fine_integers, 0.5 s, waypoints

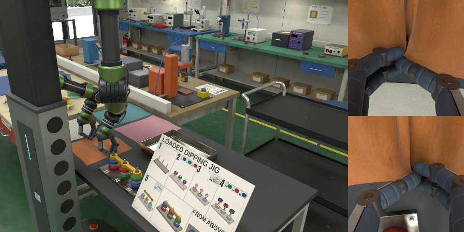R 171 -21 16, 0 0 -100, 99 -15 0, 0, tips 0 9 139, 12 17 145, -12 20 145. L 203 185 17, 0 0 -100, -99 15 0, 0, tips 0 -5 140, 12 -11 144, -12 -10 144. Base. Camera -626 -1132 814, 69 60 -41, 66 -75 2
17131,-2135,1649,23834,20443,22,0,0,914,13915,1152,1715,14525,-1152,1961,14451,20296,18454,1688,-20476,23822,73,0,0,-478,13980,1152,-1111,14435,-1151,-996,14405,0,0,0

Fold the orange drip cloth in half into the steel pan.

17188,-2176,2315,23838,20446,16,0,0,1863,13332,1151,173,13955,-1151,802,14089,20347,18337,2274,-20475,23849,82,0,0,-1684,13299,1151,79,14018,-1151,204,13905,-1,20,0
